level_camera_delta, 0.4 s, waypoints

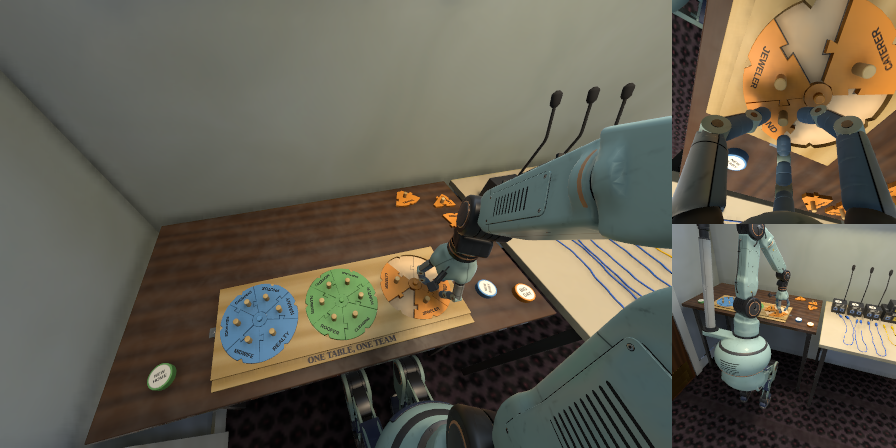R 262 538 257, 1 100 0, -22 0 98, 35, tips 0 -26 146, 22 13 146, -22 12 146. Base. Head -13 50. Camera 1367, 0 76 65, 100 0 0

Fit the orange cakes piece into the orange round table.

R508477521500494500502t500499500i501501500m499501500 B500500500
